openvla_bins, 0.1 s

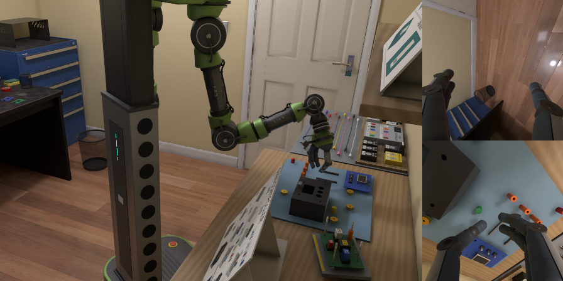R 407 98 1471, 1 88 47, -40 -43 81, 20, tips 0 -19 145, 12 18 146, -12 18 147. L -443 -100 2276, 16 41 90, -28 89 -36, 126, tips 0 75 145, 12 -74 147, -12 -74 147. Base. Camera 1620, 3 -91 -41

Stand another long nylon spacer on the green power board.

127 124 146 128 128 128 40 128 128 128 128 128 128 128 128 128 128 128 128 128 128 128 255 128 128 128 128 128 128 128 128 128 128 128 128
